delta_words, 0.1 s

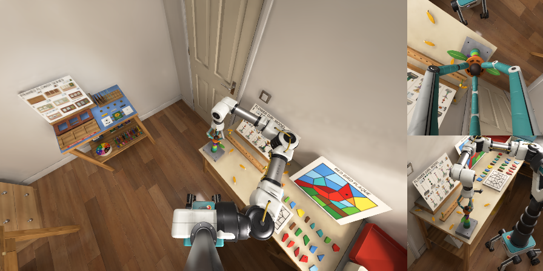R 87 870 478, 1 100 0, -65 0 76, 36, tips 0 -25 200, 21 12 199, -21 12 200. Base. Camera 1152, 0 87 49, 100 0 0

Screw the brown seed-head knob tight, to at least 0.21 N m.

R left 1 down 1 near 1 cw 1 close 7t500505500i497498500m504499500 B500500500
